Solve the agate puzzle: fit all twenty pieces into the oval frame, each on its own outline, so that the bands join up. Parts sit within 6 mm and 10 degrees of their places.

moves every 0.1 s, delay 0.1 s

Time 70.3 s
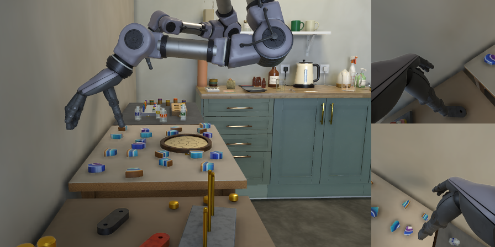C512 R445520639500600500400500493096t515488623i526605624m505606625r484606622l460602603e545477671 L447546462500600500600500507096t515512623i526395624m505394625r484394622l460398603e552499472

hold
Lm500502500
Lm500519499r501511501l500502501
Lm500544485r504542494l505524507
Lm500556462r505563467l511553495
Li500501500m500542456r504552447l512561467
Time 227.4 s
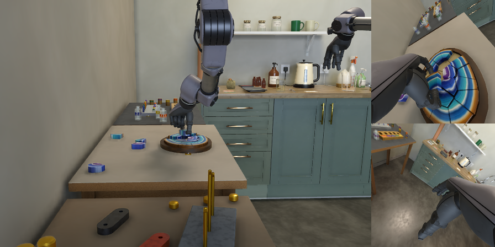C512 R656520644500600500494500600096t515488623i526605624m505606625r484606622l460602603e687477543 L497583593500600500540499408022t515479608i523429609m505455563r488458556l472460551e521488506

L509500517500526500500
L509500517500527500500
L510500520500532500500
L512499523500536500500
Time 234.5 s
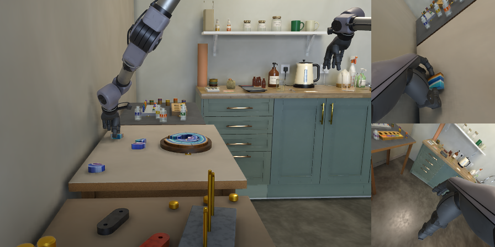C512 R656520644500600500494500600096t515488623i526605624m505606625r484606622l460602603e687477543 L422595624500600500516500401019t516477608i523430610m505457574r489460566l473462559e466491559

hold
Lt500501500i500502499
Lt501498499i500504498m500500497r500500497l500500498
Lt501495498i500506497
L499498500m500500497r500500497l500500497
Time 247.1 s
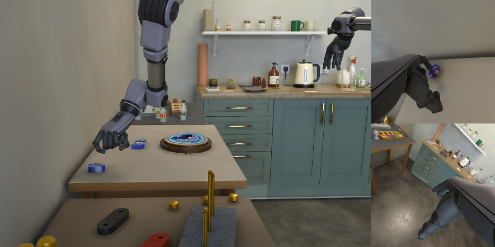C512 R656520644500600500494500600096t515488623i526605624m505606625r484606622l460602603e687477543 L438585527500600500566500575030t515485609i524423610m505456574r489460566l473462559e480473502

L480504478499483499500
L486504487499489499500
L494503494500495500500
hold
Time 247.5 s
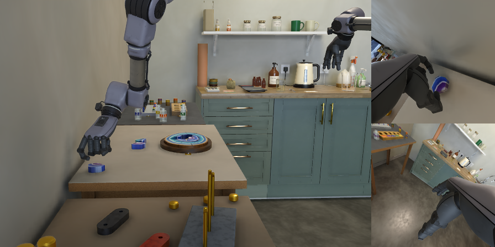C512 R656520644500600500494500600096t515488623i526605624m505606625r484606622l460602603e687477543 L429586517501600500544500590030t515485609i524423610m505456574r489460566l473462559e473471505

hold
L500500500
L500501500
L500505500
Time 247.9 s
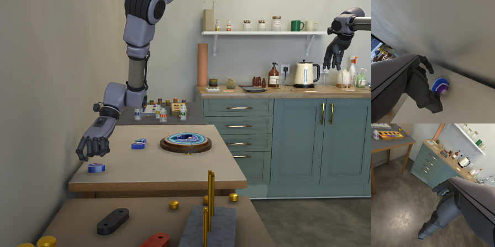C512 R656520644500600500494500600096t515488623i526605624m505606625r484606622l460602603e687477543 L429587517500600500543500590030t515485609i524423610m505456574r489460566l473462559e473472506

L500510500
L501514500
L501515499
L501512499
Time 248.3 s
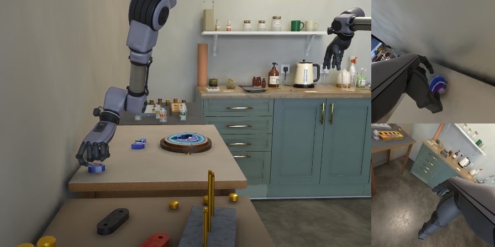C512 R656520644500600500494500600096t515488623i526605624m505606625r484606622l460602603e687477543 L429591517500600500543500590030t515485609i524423610m505456574r489460566l473462559e475476508

L500508500t500498500i500502500
L499505501t500495500i499505500
L500502500
Li499505500
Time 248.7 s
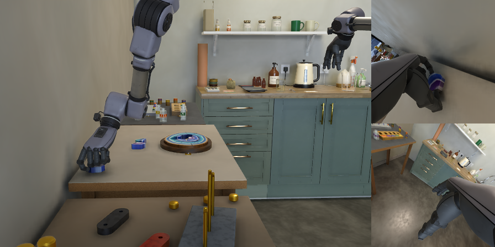C512 R656520644500600500494500600096t515488623i526605624m505606625r484606622l460602603e687477543 L429595517500600500543500590026t515482609i523426610m505456574r489460566l473462559e477479510

Lt500498499i500502499
Lt501495498i500504498m500500498r500500498l500500499
Lt501491498i500507497m500500497r500500497l500500497
Lt501491498i499508497m500500497
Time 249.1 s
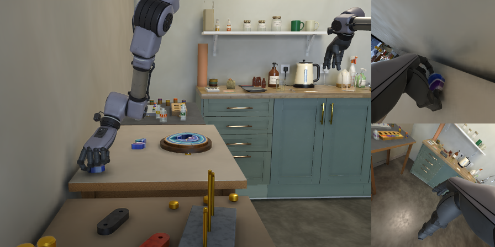C512 R656520644500600500494500600096t515488623i526605624m505606625r484606622l460602603e687477543 L429595516500600500543500590024t515481608i523427609m505456573r489460565l473462559e477480510

L499498500t501491498i499509497m500500497r500500497
L500493500m500500497r500500497l500500498
L501486501m500500497l500500498
L504481505499505500500m500500497r500500497l500500498
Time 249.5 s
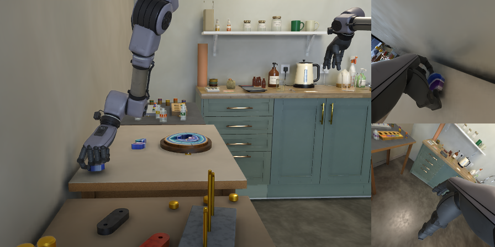C512 R656520644500600500494500600096t515488623i526605624m505606625r484606622l460602603e687477543 L429593517500600500543500590023t515480608i523427609m505456569r489460561l473462556e477478510

L508478512500511500500m500500497l500500498
L515480521500518500500
L521485528500525500500m500500497r500499498l500499498
L526493532500528500500
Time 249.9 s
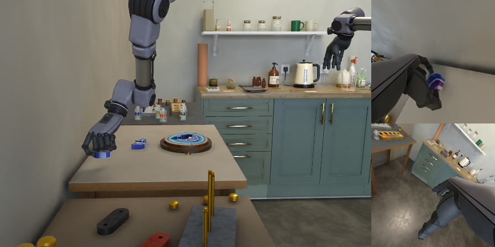C512 R656521644500600500494500600096t515488623i526605624m505606625r484606622l460602603e687477543 L434584523500600499561501579023t515480608i523427609m505456566r489460559l473462554e476471503

L527498533500530500500
L526501534501531500500m500499498r500499498l500499498
L526501534501531500500
L526500534500530500500
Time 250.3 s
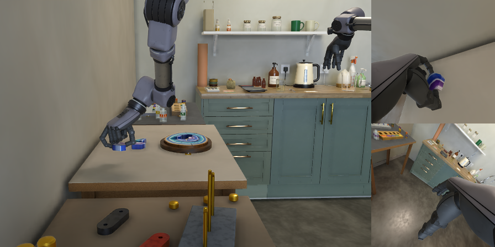C512 R656520644500600500494500600096t515488623i526605624m505606625r484606622l460602603e687477543 L445583538500600499589501545024t515480608i523427609m505456563r488458556l472461551e486474499

L526500535500530500500
L526501535501531499500
L526501534501531499500
L526501534501530500500
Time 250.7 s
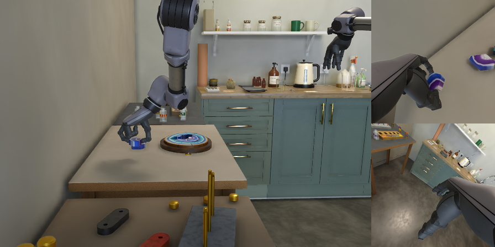C512 R656520644500600500494500600096t515488623i526605624m505606625r484606622l460602603e687477543 L456583553500600499600500500024t515480608i523427609m505455563r488458556l472460551e496477498

L527501535501531500500
L527500535500531499500
L527500535500531499500
L525500534501530499500
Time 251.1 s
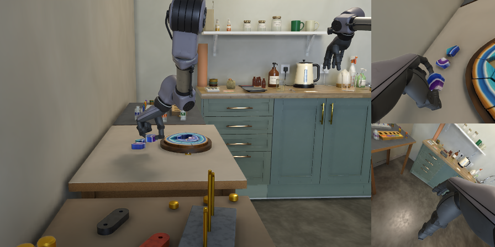C512 R656520644500600500494500600096t515488623i526605624m505606625r484606622l460602603e687477543 L468583569499600499590500456024t515480608i523427609m505455563r488458556l472460551e501480499

L526501534501531499500
L526501535501531499500
L526500534500531499500
L524500531500528499500
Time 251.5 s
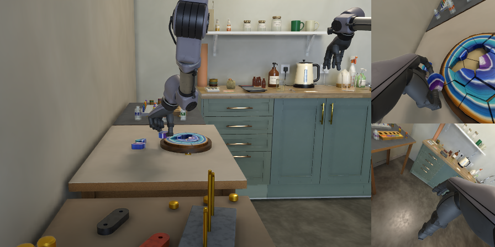C512 R656520644500600500494500600096t515488623i526605624m505606625r484606622l460602603e687477543 L480583585499600499555500417024t515480608i523427609m505455563r488458556l472460551e505484503

L521500528500525499500
L520500527500524500500
L520500527500524500500
L520500527500524500500
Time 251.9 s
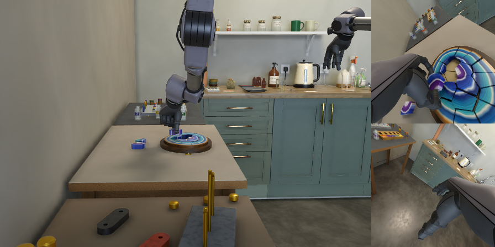C512 R656520644500600500494500600096t515488623i526605624m505606625r484606622l460602603e687477543 L488583596499600500526500403024t515480608i523427609m505455563r488458556l472460551e509488508

L521500527500525500500
L521500527500525500500
L517501521500520499500
L511504514500513499500
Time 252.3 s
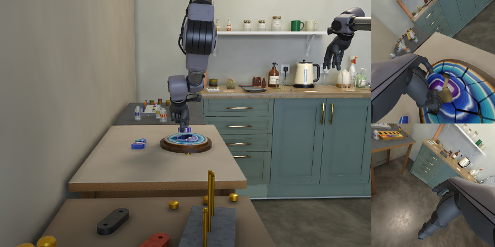C512 R656520644500600500494500600096t515488623i526605624m505606625r484606622l460602603e687477543 L497583608499600500490500400024t515480608i523427609m505455563r488458556l472460551e510494515

L505508507500507500500
L501510502
L500507499
hold
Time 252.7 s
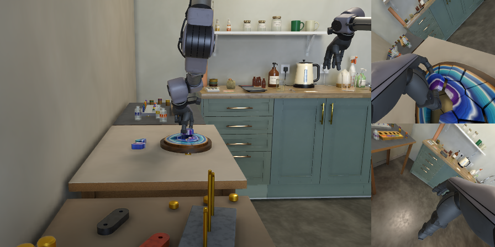C512 R656520644500600500494500600096t515488623i526605624m505606625r484606622l460602603e687477543 L499587611500600501481500402024t515480608i523427609m505455563r488458556l472460551e509496520

hold
L499500500
hold
L500501499500499500500
L500503498500498500500
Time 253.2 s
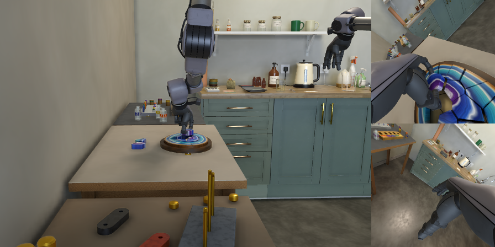C512 R656520644500600500494500600096t515488623i526605624m505606625r484606622l460602603e687477543 L499587611500600501481500402024t515480608i523427609m505455563r488458556l472460551e509497520

L500504499500498500500
L500504500
L500504500
L500505500
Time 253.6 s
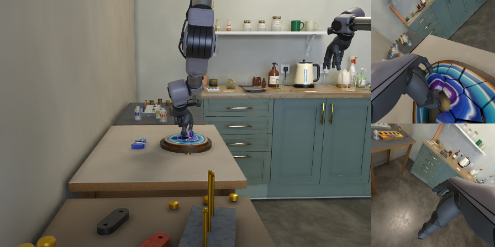C512 R656520644500600500494500600096t515488623i526605624m505606625r484606622l460602603e687477543 L499589611500600501484501401024t515480608i523427609m505455563r488458556l472460551e510497521

hold
hold
hold
L500500500500502500500t501493499i499507498r500499500
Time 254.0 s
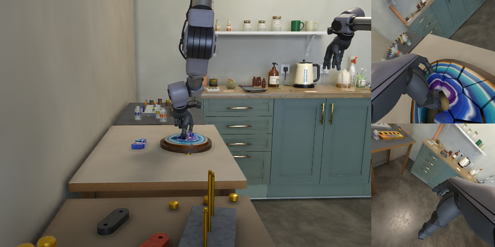C512 R656520644500600500494500600096t515488623i526605624m505606625r484606622l460602603e687477543 L499590611500600501484501401024t515480608i523427609m505455563r488458556l472460551e510497522

L500500500500504500500t501497499i500503499
Lt500501500i500499500r500501500
L500500500500501500500r500501500
L500499500t500501500i500499500
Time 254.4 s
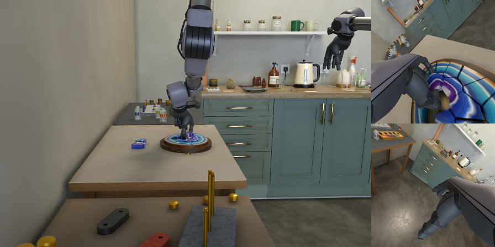C512 R656520644500600500494500600096t515488623i526605624m505606625r484606622l460602603e687477543 L499590610500600501480501402026t515481608i523426609m505455563r488458556l472460551e509497522

Lt500501500
Lt500503500i500498500
Li500497500m500500502r500500502l500501501
Li500498500m500501506r500501505l500501504
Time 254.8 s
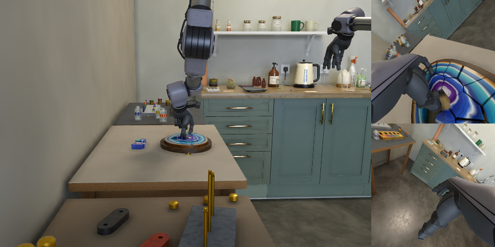C512 R656520644500600500494500600096t515488623i526605624m505606625r484606622l460602603e687477543 L499590611500600501480501402028t515483608i524424610m505455563r488458556l472460551e509497522

Li500499500m500502507r500501505l501502505
L500499500t501500500m500501507r500501506l500502505
L500497500m500500506r500501506l500501505
L499494499500499500500
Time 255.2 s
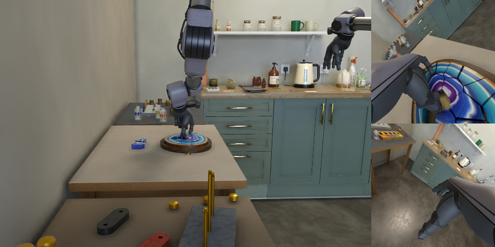C512 R656520644500600500494500600096t515488623i526605624m505606625r484606622l460602603e687477543 L499589611500600501480501402030t515485609i524423609m505457572r489460563l473463557e509497521

L494492497500495500500
L488492493500490500500l500500501
L480493488500482500500
L473494485500475500500
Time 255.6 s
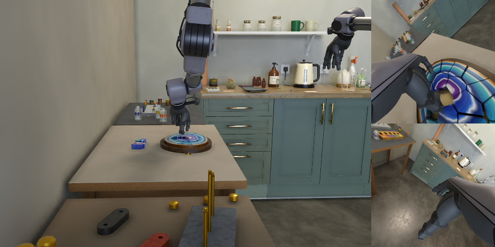C512 R656520644500600500494500600096t515488623i526605624m505606625r484606622l460602603e687477543 L495586609500600501491501400030t516485609i524423609m505456574r489460566l473463559e508495519

L469497483500472500500
L469499483500472500500
L470500483500472501500
L469500482500471501500
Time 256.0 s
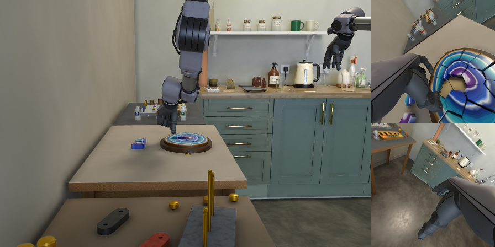C512 R656520644500600500494500600096t515488623i526605624m505606625r484606622l460602603e687477543 L482585601500600500532500405030t516485609i524423609m505456574r489460566l473463559e505492513

L468500482500471500500
L467501482500470500500
L466501482500469500500
L467501482500469500500
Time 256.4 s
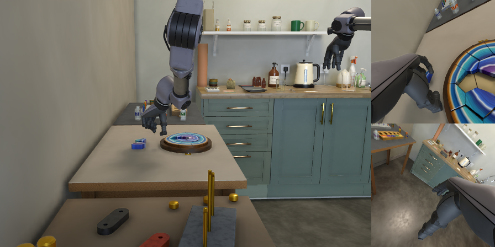C512 R656520644500600500494500600096t515488623i526605624m505606625r484606622l460602603e687477543 L468585593500600499569500428030t516485609i524423609m505456574r489460566l473463559e499489511

L469501483500471501500
L473503485500474501500t500499500i500501500
L478504488500480500500t500498500i500502500
L485504492500487500500t500499500i500501500
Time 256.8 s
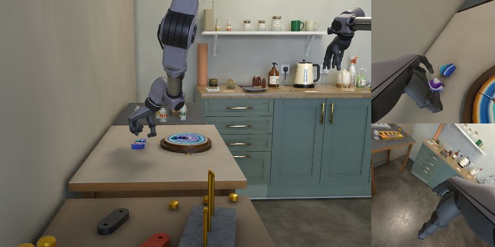C512 R656520644500600500494500600096t515488623i526605624m505606625r484606622l460602603e687477543 L455586585500600500592500461029t516484609i524423610m505456574r489460566l473463559e495489512

L493504495500492500500t500497500i500503500
Lt499500500i500499500
L500500500t500501500i500499500
Lt500501500
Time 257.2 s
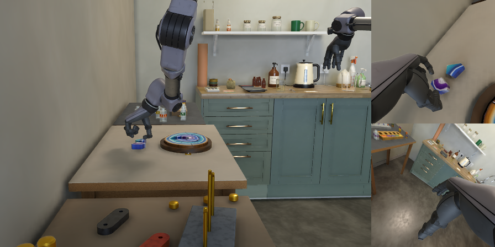C512 R656520644500600500494500600096t515488623i526605624m505606625r484606622l460602603e687477543 L452587584500600500596500470027t515482609i524425610m505456574r489460566l473463559e493489513

hold
L500504501
L500510501500501500500
L500513500
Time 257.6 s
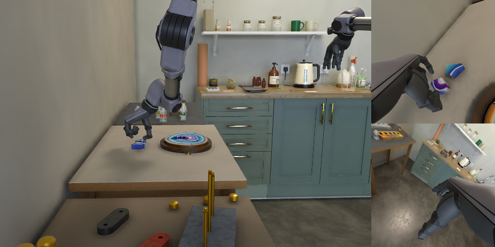C512 R656520644500600500494500600096t515488623i526605624m505606625r484606622l460602603e687477543 L452589584500600500595500470028t515483609i524424610m505456574r489460566l473463559e494490515

L501515500
L500513500
L500509500t500497500i500501500
L500505499t500494500i500504500
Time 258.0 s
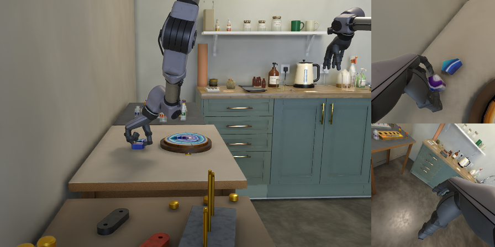C512 R656520644500600500494500600096t515488623i526605624m505606625r484606622l460602603e687477543 L452594584500600500595500470028t515483609i524424610m505456574r489460566l473463559e495492517

L500503500t500494500i500505500
Li500505500
Lt500501500i500501500
Lt500499499i500503499m500500499l500500499
L500500500t501495498i500506498m500500497r500500497l500500498
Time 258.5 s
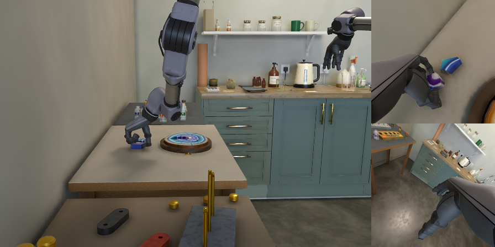C512 R656520644500600500494500600096t515488623i526605624m505606625r484606622l460602603e687477543 L452595584500600500595500469022t515479609i523427610m505456574r489460566l473463559e495493518

Lt501492498i500507497l500500497
L500498500m500500497r500500497
L500493500t501492498i500508497m500500497r500500497l500500498
L500488500500501500500m500500497l500500498
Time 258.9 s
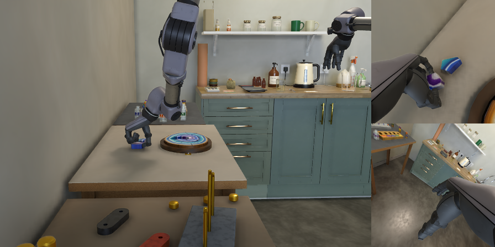C512 R656520644500600500494500600096t515488623i526605624m505606625r484606622l460602603e687477543 L452594584500600500595500470020t515478608i523429609m505456570r489460562l473463556e495493518

L505482502500505500500m500500497r500500497l500500498
L511478504500510500500m500500497r500499497l500500498
L520479508500519500500
L528484512500526500500m500500497r500499498l500499498
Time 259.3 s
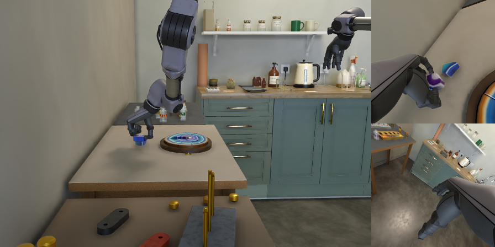C512 R656520644500600500494500600096t515488623i526605624m505606625r484606622l460602603e687477543 L456586585500600500591500459020t515478608i523429609m505456566r489459559l473463554e494489513

L533491513500530500500
L536496514500533500500m500499498r500499498
L537499514500534500500
L536500514500533499500m500499499r500499499l500499499
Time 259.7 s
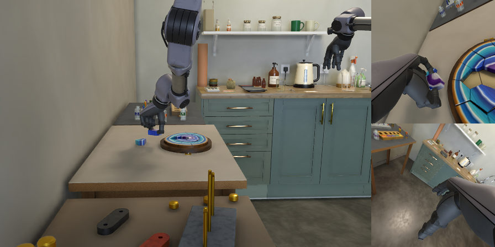C512 R656520644500600500494500600096t515488623i526605624m505606625r484606622l460602603e687477543 L470583591499600499563500423020t515478608i523429609m505456564r488458557l473462552e498487508

L534501513500532499500
L530500513501529499500
L529500512500528499500
L529500512500528500500r500499500l500499499
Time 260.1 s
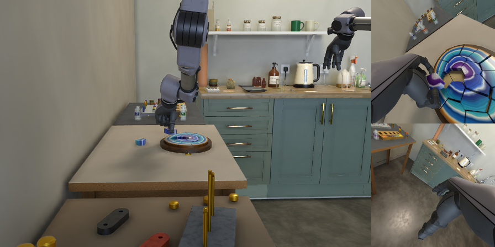C512 R656520644500600500494500600096t515488623i526605624m505606625r484606622l460602603e687477543 L484583597500600500523500403021t515478608i523429609m505455563r488458556l472461551e504488509

L528501511500525500500
L521503508500519499500
L512506505500512499500
L504509501
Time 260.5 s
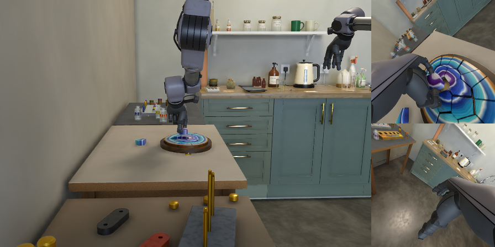C512 R656520644500600500494500600096t515488623i526605624m505606625r484606622l460602603e687477543 L494584601500600501490501400021t515478608i523429609m505455563r488457556l472460551e506491511

L501509499
L500505500
hold
hold
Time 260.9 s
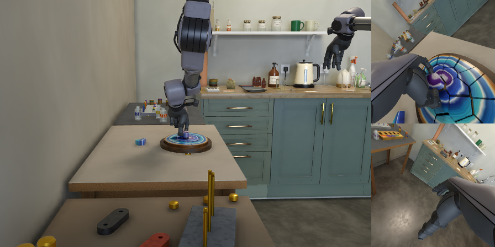C512 R656520644500600500494500600096t515488623i526605624m505606625r484606622l460602603e687477543 L495587601500600500488500401021t515478608i523429609m505455563r488457556l472460551e506492513

hold
L499501499500501500500
L499502499
L499503499
L500504499
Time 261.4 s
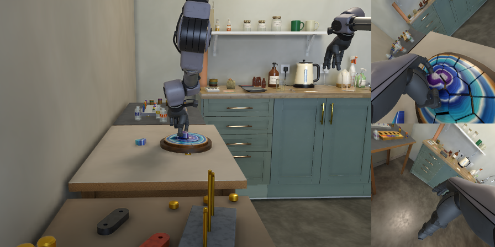C512 R656520644500600500494500600096t515488623i526605624m505606625r484606622l460602603e687477543 L495588601500600500487500401021t515478608i523429609m505455563r488457556l472460551e506492514

L500505499
L500505500
L500504500
hold
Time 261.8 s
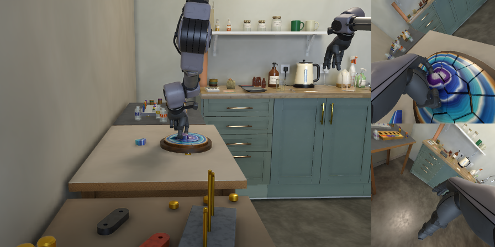C512 R656520644500600500494500600096t515488623i526605624m505606625r484606622l460602603e687477543 L495590601500600500487500401021t515478608i523429609m505455563r488457556l472460551e506493514

L500501500
hold
hold
L500500500500502500500t501494499i500506498
L500500500500504500500t500498500i500502500
